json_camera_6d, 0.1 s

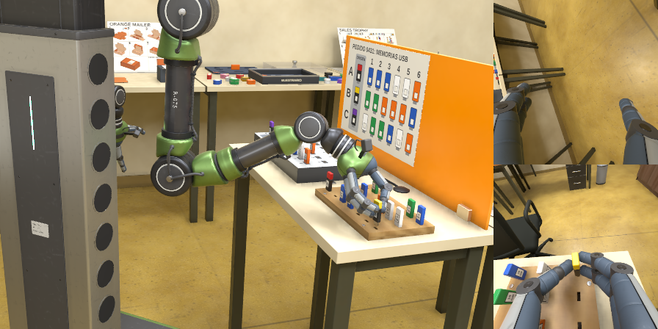R 277 91 1165, 28 82 -50, -94 11 -33, 5, tips 0 -10 144, 12 11 146, -12 12 146. L -398 -53 1892, 24 46 86, -30 87 -39, 126, tips 0 75 145, 12 -74 147, -12 -74 147. Base. Camera 1263, 5 -95 -31
{"right": {"position": [0.277, 0.091, 1.165], "rotation": [0.218, -0.557, -0.802, -0.935, 0.115, -0.334], "gripper": 0.005, "thumb": [0.000, -0.010, 0.144], "index": [0.012, 0.011, 0.146], "middle": [-0.012, 0.012, 0.146]}, "left": {"position": [-0.398, -0.053, 1.892], "rotation": [0.925, 0.160, -0.345, -0.295, 0.873, -0.387], "gripper": 0.126, "thumb": [0.000, 0.075, 0.145], "index": [0.012, -0.074, 0.147], "middle": [-0.012, -0.074, 0.147]}, "base": [0.000, 0.000, 0.000]}

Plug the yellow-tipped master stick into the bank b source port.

{"right": {"position": [0.279, 0.051, 1.152], "rotation": [0.215, -0.557, -0.803, -0.938, 0.111, -0.328], "gripper": 0.000, "thumb": [0.000, -0.004, 0.142], "index": [0.012, 0.006, 0.144], "middle": [-0.012, 0.007, 0.145]}, "left": {"position": [-0.398, -0.053, 1.892], "rotation": [0.925, 0.160, -0.345, -0.295, 0.874, -0.387], "gripper": 0.126, "thumb": [0.000, 0.075, 0.145], "index": [0.012, -0.074, 0.147], "middle": [-0.012, -0.074, 0.147]}, "base": [0.000, 0.000, 0.000]}
